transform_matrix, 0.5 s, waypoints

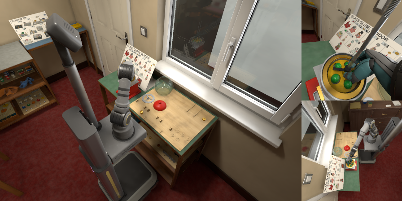R 404 390 979, -15 31 -94, 90 44 0, 24, tips 13 21 105, 20 58 105, 5 58 105. Base. Camera -232 -569 1920, 46 49 -74, 73 -68 0
matrix: -0.413 0.899 -0.150 0.404 0.845 0.439 0.306 0.390 0.340 0.000 -0.940 0.979; gripper: 0.024; thumb: 0.013 0.021 0.105; index: 0.020 0.058 0.105; middle: 0.005 0.058 0.105
base: 0.000 0.000 0.000

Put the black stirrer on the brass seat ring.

matrix: -0.412 0.899 -0.150 0.404 0.845 0.439 0.306 0.390 0.340 0.000 -0.940 0.978; gripper: 0.014; thumb: 0.013 0.023 0.105; index: 0.020 0.054 0.105; middle: 0.005 0.051 0.105
